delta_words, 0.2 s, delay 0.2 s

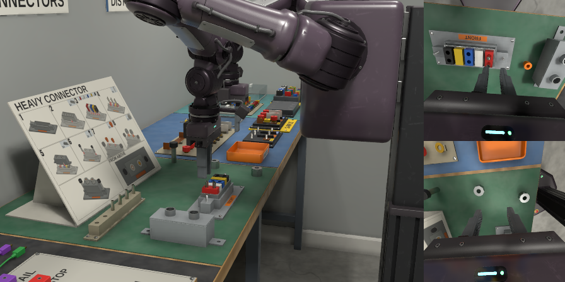R 41 332 1380, 0 100 0, 96 0 -29, 47. L -18 369 1099, -1 100 1, -29 0 -96, 21. Base. Camera 464, 0 26 97, 100 0 0

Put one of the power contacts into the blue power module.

R right 1 down 1 away 9 tipaway 0 L left 95 down 4 near 31 tipaway 0 B500500500
